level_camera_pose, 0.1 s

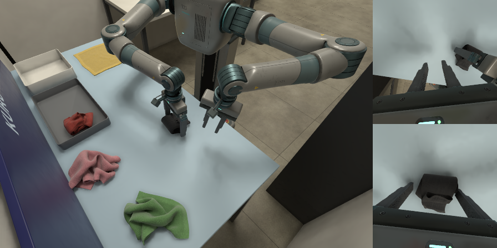R -48 744 589, 0 100 0, -53 0 85, 125. L 98 633 487, -12 98 13, -91 -16 39, 40. Base. Camera 765, 0 79 62, 100 0 0
R488686397500600500447500585125 L524658372488598513409484539040 B500500500

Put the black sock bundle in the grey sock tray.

R488688397500600500447500584125
